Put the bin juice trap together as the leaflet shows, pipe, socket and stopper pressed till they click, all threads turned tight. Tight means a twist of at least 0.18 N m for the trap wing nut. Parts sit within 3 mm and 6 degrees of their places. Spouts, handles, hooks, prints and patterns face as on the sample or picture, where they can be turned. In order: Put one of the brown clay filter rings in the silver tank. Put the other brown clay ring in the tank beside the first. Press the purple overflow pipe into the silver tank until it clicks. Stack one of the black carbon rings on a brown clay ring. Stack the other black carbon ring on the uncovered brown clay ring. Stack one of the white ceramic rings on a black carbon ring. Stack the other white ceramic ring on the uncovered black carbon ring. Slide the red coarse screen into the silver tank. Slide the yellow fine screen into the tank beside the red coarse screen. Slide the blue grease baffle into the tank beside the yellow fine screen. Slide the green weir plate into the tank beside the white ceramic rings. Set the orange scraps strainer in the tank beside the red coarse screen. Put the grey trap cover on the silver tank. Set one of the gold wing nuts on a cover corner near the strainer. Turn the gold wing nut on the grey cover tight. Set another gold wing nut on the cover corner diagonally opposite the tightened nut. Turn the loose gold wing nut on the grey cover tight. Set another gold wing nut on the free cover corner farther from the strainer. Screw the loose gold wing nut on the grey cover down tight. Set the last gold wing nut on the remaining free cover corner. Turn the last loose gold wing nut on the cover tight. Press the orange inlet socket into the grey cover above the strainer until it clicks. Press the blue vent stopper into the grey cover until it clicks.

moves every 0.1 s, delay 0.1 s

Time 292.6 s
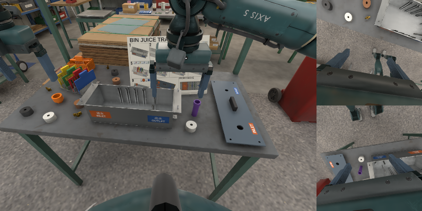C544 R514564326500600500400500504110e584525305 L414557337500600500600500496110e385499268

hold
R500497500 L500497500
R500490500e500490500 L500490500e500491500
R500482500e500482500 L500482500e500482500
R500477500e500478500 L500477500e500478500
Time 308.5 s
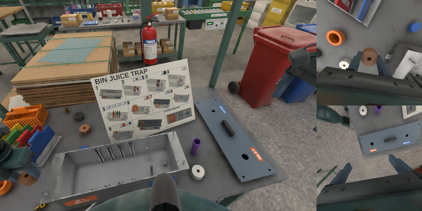C544 R587568314501600500478501598110e631532257 L400620298500600502598500520043e366537236

L523457502
L536467503
L546481504
L552493505
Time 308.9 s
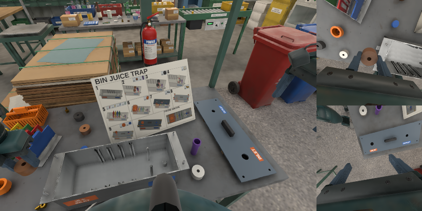C544 R587568314501600500478501598110e631532257 L411602298499600502598500520043e366537235

L555499505
L554500504
L553500504
L554501504e523515560
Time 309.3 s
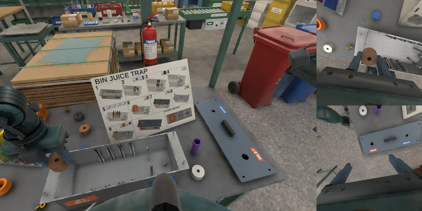C544 R587568314501600500478501598110e631532257 L434601299499600501598500520043e368544257

L554501505500499499500e529512559
L554501505e534512556
L554503504
L554506504
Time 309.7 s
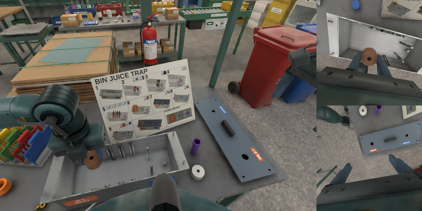C544 R587568314501600500478501598110e631532257 L458602301500600501598500520043e381550283

L553509504
L553512504
L551515504
L549516503
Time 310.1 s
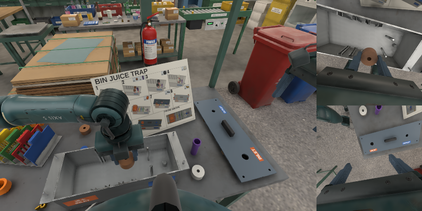C544 R587568314501600500478501598110e631532257 L481606302500600501598500520043e403557301

L541514503
L529511502
L515506501
hold
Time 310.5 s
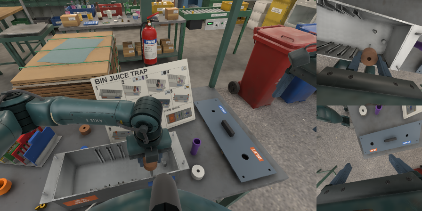C544 R587568314501600500478501598110e631532257 L497612303500600501598500520043e420562308

hold
hold
L500500500
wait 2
L499506500499501500500
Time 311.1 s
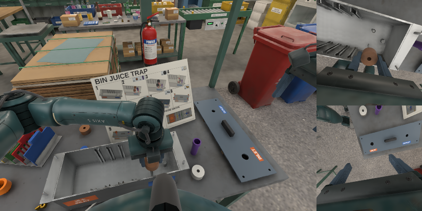C544 R587568314501600500478501598110e631532257 L497612303501600501598499520043e421562309

L499512500
L499515500
L499517500
L500528500
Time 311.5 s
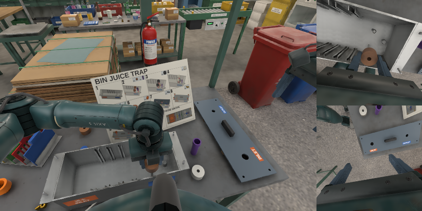C544 R587568314501600500478501598110e631532257 L497615303501600500598499519043e421564308

L500538500
L500540500
L500535499
L500525499
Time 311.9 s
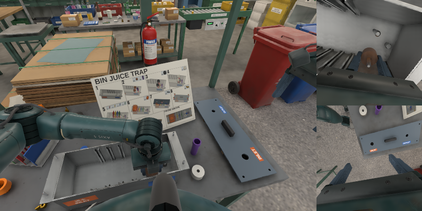C544 R587568314501600500478501598110e631532257 L497631303501600500598499519043e421570305

L500516500
L500508500
hold
hold
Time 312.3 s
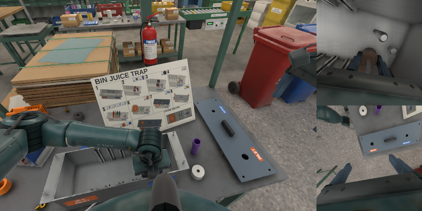C544 R587568314501600500478501598110e631532257 L497638303501600501598499519043e421574304

L500502500500500500513
hold
hold
hold
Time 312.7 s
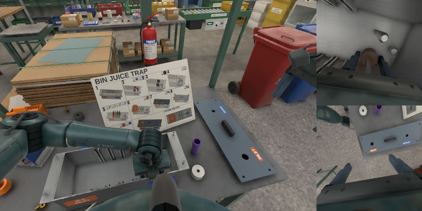C544 R587568314501600499478501598110e631532257 L497639303501600501598499519056e421574304

L500497500
L500484500
L500469500
L500456501
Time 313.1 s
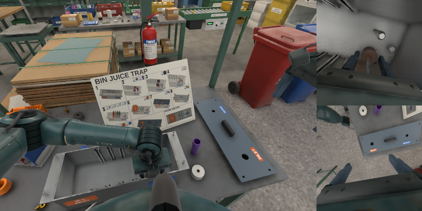C544 R587568314501600500478501598110e631532257 L497634303501600501598499519056e421573304

L498450502500500500510
L488454508
L477463516501500501500
L465477524502500501500
